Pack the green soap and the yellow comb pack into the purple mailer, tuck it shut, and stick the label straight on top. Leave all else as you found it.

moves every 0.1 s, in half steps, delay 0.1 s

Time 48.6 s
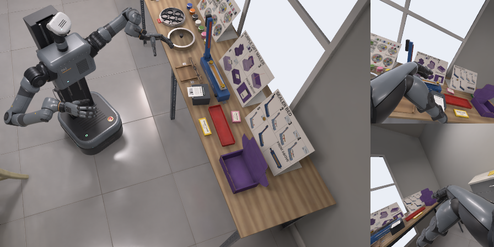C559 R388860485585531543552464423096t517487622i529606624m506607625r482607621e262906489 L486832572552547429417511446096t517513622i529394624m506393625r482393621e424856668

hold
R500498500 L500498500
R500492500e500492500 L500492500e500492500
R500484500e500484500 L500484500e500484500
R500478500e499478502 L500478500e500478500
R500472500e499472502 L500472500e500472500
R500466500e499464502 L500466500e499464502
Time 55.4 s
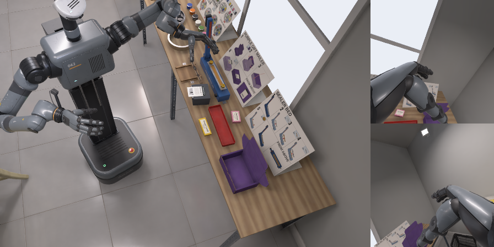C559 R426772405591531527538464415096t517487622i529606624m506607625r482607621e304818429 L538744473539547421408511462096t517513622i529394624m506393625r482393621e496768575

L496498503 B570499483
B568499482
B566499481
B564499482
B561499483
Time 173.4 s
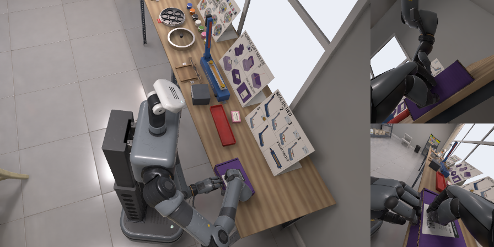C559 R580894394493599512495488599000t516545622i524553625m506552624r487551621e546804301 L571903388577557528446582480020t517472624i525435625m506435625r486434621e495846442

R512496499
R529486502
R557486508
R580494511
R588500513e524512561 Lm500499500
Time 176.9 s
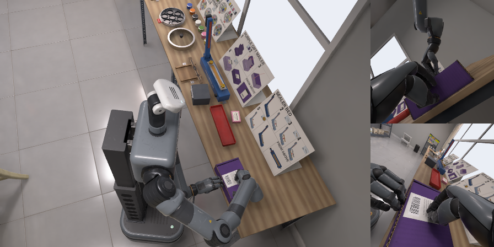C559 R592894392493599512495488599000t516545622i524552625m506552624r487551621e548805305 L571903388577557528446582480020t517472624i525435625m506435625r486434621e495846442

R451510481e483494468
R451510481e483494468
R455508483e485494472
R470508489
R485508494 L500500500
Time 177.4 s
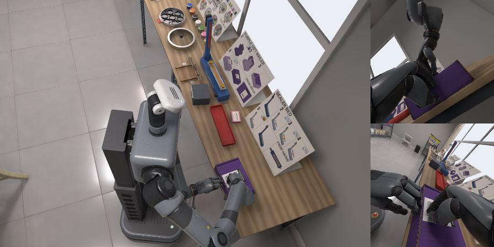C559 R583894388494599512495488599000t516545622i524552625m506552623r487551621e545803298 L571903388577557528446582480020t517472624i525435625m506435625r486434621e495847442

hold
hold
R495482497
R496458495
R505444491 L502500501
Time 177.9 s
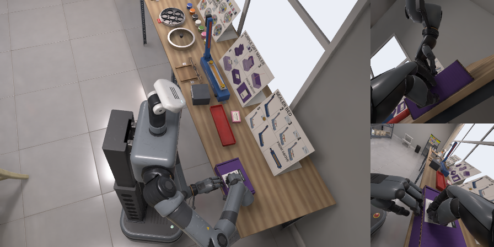C559 R582890387493599512495488599000t516544622i524552625m506553624r487551621e545800296 L571903388577557528446582480020t517472624i525435625m506435625r486434621e495847442

R511448483 L505500503
R521458468 L518500505
R530468457e492476480 L528500508
R533474450 L531500510
R536474449 L530500511
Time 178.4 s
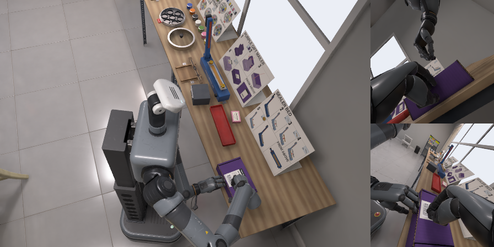C559 R587879379493599512495488599000t516544622i524552625m506553624r487551621e543794291 L575903390577557528446582480020t517472624i525435625m506435625r486434621e497846442

R534474448t502501500i500496498m500499500 L528500511
R532476453t501500500i500497499m500500501 L527500510
R519486472 L516500504m500499500
R506496492i500497499
Rm500499499 L500500500
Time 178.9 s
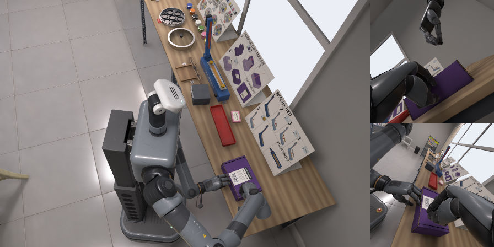C559 R594874368493599512495488599000t516543623i524553625m506553625r487551621e541792287 L581903391577557528446582480020t517472624i525435625m506435625r486434621e500846443

hold
Rt501501499i500498499
R500500500
hold
L497500501
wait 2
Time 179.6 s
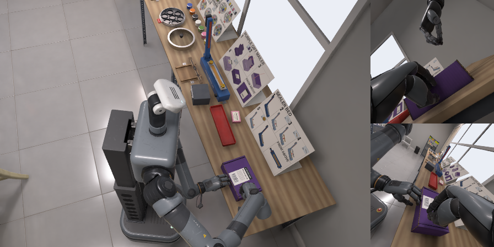C559 R595874369493599512495488599000t516542622i524552625m506552624r487551621e541792287 L581903392577557528446582480020t517472624i525435625m506435625r486434621e499846443

hold
R503490486t500498500i500501500m500503500r500503501 L462492498t500505500i500495500m500495500r500495500e482502513
R506480472t500487502i501512502m500511502r499513501 L427480502t500511500i501489500m500490500r499490500e458502528
R506476467t500474502i502522502m500522502r498524501 L427464522t500514500i501486500m500486500r499487500e449498554
R506476467t500473500i502522500m500524500r498526500 L447450549m500490500r499490500e453492575
R510478469t500481499i502518498r498517499 L458442562
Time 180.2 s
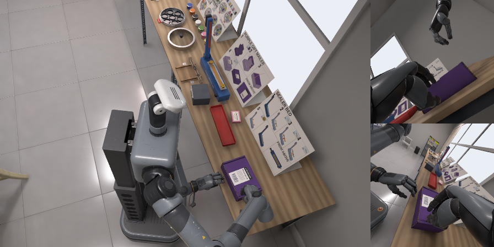C559 R596870363493599512495488599025t516526624i525567627m506567626r486568622e539789284 L568897395577558528446582480043t517483624i526423625m506423625r485423621e489846455

R511478470m500509499 L465442565
R511478467t501497500 L466442564
R509478466 L464440563
R507478465t501501501i500499500 L463440562e470466574
R506478467i500499500e494482490 L463440562e473462572
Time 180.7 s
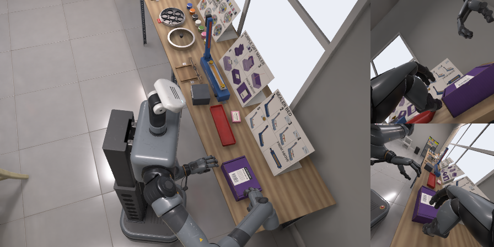C559 R598864354493599512495488599052t516512623i527581625m506580624r484580621e537786282 L559882411577558528446582480049t517486624i527420625m506420625r484420621e480840472

R510476469 L464440564e472454569
R510478469 L467444562e475452564
R505488482 L482466538
hold
L500498500
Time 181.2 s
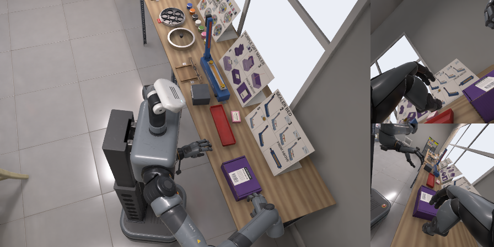C559 R600859347493599512495488599050t517514624i527580625m506580624r484580621e535783280 L550868426577558528446582480049t517486624i527420625m506420625r484420621e474829489

R501502498
hold
hold
hold
hold
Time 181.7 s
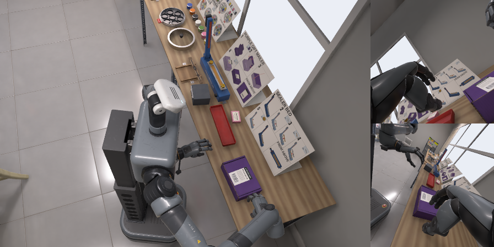C559 R600859347493599512495488599050t517514624i527580625m506580624r484580621e535783280 L550868425577557528446582480049t517486624i527420625m506420625r484420621e473829489

hold
hold
hold
hold
hold
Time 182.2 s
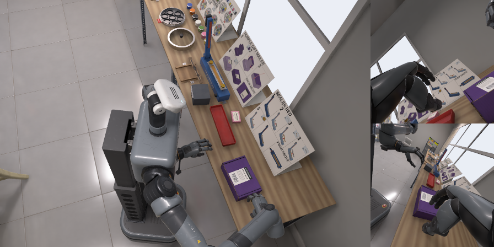C559 R600859347492599512495488599050t517514624i527580625m506580624r484580621e535783280 L550868425577557528446582480049t517486624i527420625m506420625r484420621e473829489

hold
hold
hold
hold
hold
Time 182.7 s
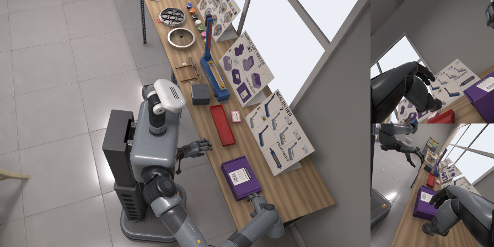C559 R600859347493599512495488599050t517514624i527580625m506580624r484580621e535783280 L550868425577557528446582480049t517486624i527420625m506420625r484420621e473829489

done
